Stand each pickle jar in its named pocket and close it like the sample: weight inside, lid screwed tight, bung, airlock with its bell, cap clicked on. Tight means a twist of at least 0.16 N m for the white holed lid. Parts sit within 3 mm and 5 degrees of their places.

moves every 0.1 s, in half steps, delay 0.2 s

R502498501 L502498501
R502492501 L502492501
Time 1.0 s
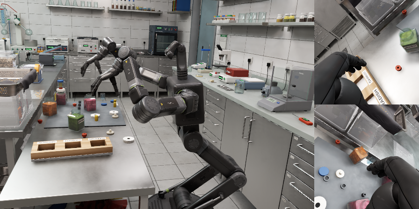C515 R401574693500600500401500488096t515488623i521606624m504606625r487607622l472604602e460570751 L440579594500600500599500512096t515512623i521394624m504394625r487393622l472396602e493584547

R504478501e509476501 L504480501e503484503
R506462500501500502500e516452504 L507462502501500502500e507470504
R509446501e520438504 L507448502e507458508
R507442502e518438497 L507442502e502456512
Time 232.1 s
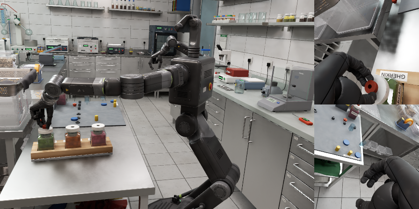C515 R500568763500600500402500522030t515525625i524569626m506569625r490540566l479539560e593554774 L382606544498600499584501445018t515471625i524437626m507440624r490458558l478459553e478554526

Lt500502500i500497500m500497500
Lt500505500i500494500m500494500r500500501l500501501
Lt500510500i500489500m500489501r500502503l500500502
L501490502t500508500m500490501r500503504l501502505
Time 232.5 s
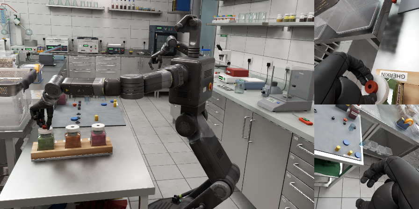C515 R500568763500600500402500522030t515525625i524569626m506569625r490540566l479539560e593554774 L382606544498600499584501445023t514474625i524434626m507436624r490458558l478459553e478554526

L500478500
L500460500t501501500r500500502
L501450502r500500502l500500502
L501462502
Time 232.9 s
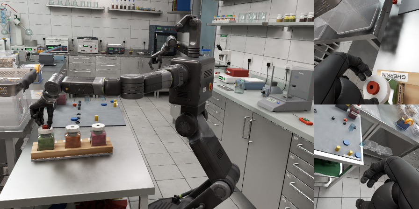C515 R500568763500600500402500522030t515525625i524569626m506569625r490540566l479539560e593554774 L382604544498600499583501445042t514482625i524424626m507426625r490461562l479461558e478554526

Lm500499500r500500502
L501496502499500498500r500499501
Lr500499501
Lr500499501
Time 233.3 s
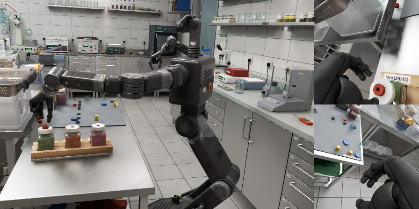C515 R500568763500600500402500522030t515525625i524569626m506569625r490540566l479539560e593554774 L382598544498600499584501445043t515482625i524424626m507425625r490461565l478461559e478554526

hold
L504490520t500501500m500499500
L511478555502500499500
L512472565
L508482541
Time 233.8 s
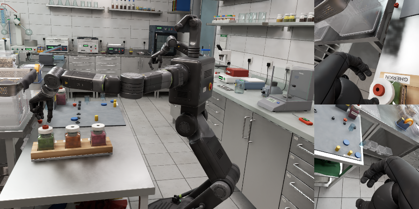C515 R500568763500600500402500522030t515525625i524569626m506569625r490540566l479539560e593554774 L382598545499600499584500445043t515482625i524424626m507424625r490460566l478461559e478554526

hold
hold
hold
hold
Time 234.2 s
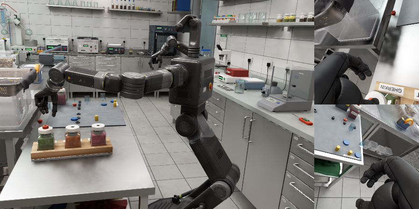C515 R500568764500600500402500522030t515525625i524569626m506569625r490540566l479539560e593554774 L384594554499600500584501445044t515483625i524424626m507424625r490460566l478461559e479553526

hold
B503497498
B507491495
B513484492
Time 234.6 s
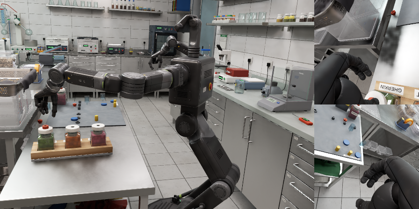C515 R500568763500600500402500522030t515525625i524569626m506569625r490540566l479539560e593554774 L384595553499600500584501445044t515483625i524424626m507424625r490460566l478461559e479553526

B518477489
L497496511 B523471486
B528465483
B532460480
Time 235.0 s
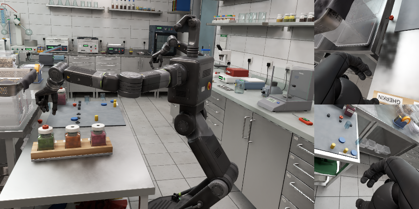C515 R502567771500600501403500524030t515525625i524569626m506569625r490540566l479539560e594554781 L381595564499600500582501443044t515483625i524424626m507424625r490460566l478461559e475553535

B535456478
B537453476
B540449474
B543446473
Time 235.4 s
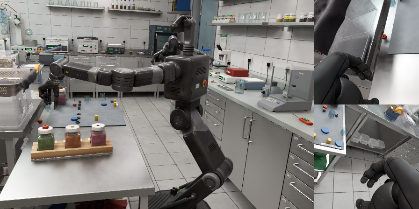C515 R505568796500600500404500529030t515525625i524569626m506569625r490540566l479539560e598554799 L372595596499600500579501439044t515483625i524424626m507424625r490460566l478461559e464553561

B544445473
B544443472
B543444472
B543445472
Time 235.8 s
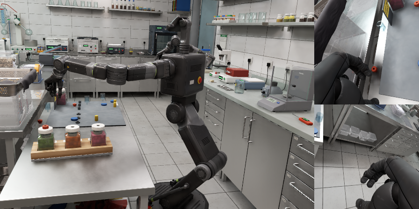C515 R512568827500600500407500537030t515525625i524569626m506569625r490540566l479539560e605554824 L363595639499600500574501433044t515483625i524424626m507424625r490460566l478461559e453553597

B542446473
B540448474
B538452476
B535457478
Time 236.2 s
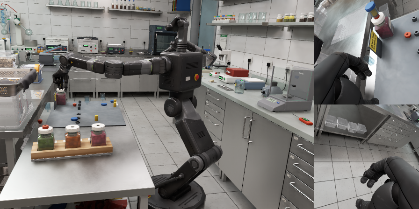C515 R522568860500600500410500545030t515525625i524569626m506569625r490540566l479539560e614554849 L358595684499600500568501427044t515483625i524424626m507424625r490460566l478461559e444553635

B531461480
B527466483
B523471486
B518477489
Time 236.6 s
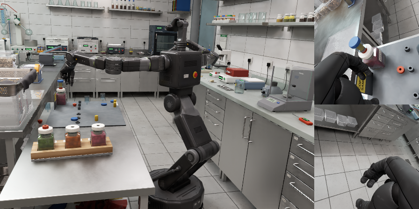C515 R532568886500600500414500550030t515525625i524569626m506569625r490540566l479539560e623554868 L357595722499600500563500422044t515483625i524424626m507424625r490460566l478461559e439553666

B513484492
B508491495
hold
hold
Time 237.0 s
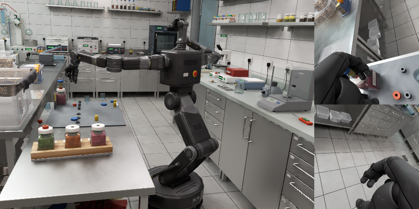C515 R538568900500600500415500553030t515525625i524569626m506569625r490540566l479539560e629554878 L358594742499600500560500420044t515483625i524424626m507424625r490460566l478461559e437553683

hold
hold
hold
hold
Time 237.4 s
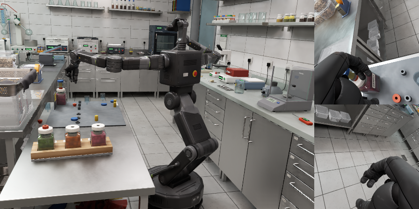C515 R538568900500600500416500554030t515525625i524569626m506569625r490540566l479539560e629554879 L357595742499600500560501420044t515483625i524424626m507424625r490460566l478461559e437553684

hold
hold
hold
L500542500
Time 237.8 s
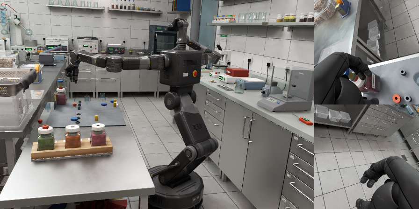C515 R538568900500600500416500554030t515525625i524569626m506569625r490540566l479539560e629554879 L357595743499600500560501420044t515483625i524424626m507424625r490460566l478461559e437553684

L500586500
L501614498
L499612498
L499612498500500500500
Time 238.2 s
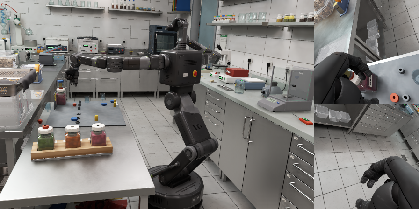C515 R539568900500600500416500554030t515525625i524569626m506569625r490540566l479539560e629554879 L357603743499600500560500420044t515483625i524424626m507423625r490460566l478461559e437554684

L499604498
L499568498
hold
hold
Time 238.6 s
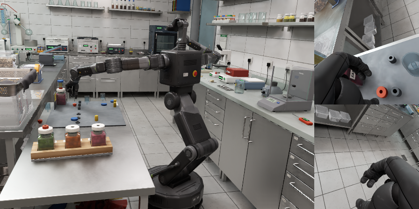C515 R538568900500600500416500554030t515525625i524569626m506569625r490540566l479539560e629554879 L357625742500600500560500420044t515483625i524424626m507423625r490460566l478461559e436557686

L502496501
hold
L501506502
L501522502
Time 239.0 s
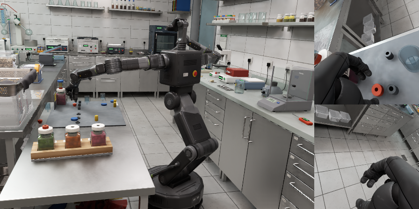C515 R538568900500600500416500554030t515525625i524569626m506569625r490540566l479539560e629554879 L357629742500600500560500420044t515483625i524424626m507423625r490460566l478461559e435558687

L502532501
L502532501
L501524502
L500512500498500501500
